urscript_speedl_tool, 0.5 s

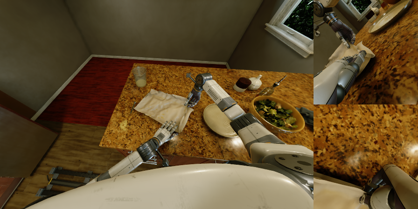R 216 617 471, -54 72 -44, 51 70 51, 0, tips 13 42 125, 20 50 126, 4 51 127, -12 47 121, -28 49 109. L 63 676 241, 18 94 29, -64 34 -69, 28, tips 56 -104 74, 26 -141 100, 4 -153 102, -18 -145 98, -40 -123 85. Base. Head -9 53. Camera 1597, 0 80 60, 100 0 0

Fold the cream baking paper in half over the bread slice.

speedl(in_tool([0.000, 0.000, 0.000, 0.00, 0.00, 0.00]), a=5) # right
rq_move(255) # right
set_thumb([0.000, 0.000, 0.000]) # right
set_index([0.000, 0.000, 0.000]) # right
set_middle([0.000, 0.000, 0.000]) # right
set_ring([0.000, 0.000, 0.000]) # right
set_little([0.000, 0.000, 0.000]) # right
speedl(in_tool([0.013, 0.022, 0.072, 0.03, 0.10, -0.05]), a=5) # left
rq_move(180) # left
set_thumb([0.000, 0.000, 0.000]) # left
set_index([0.000, 0.000, 0.000]) # left
set_middle([0.000, 0.000, 0.000]) # left
set_ring([0.000, 0.000, 0.000]) # left
set_little([0.000, 0.000, 0.000]) # left
set_base([0.000, 0.000, 0.000])
set_head([0.00, 0.00])
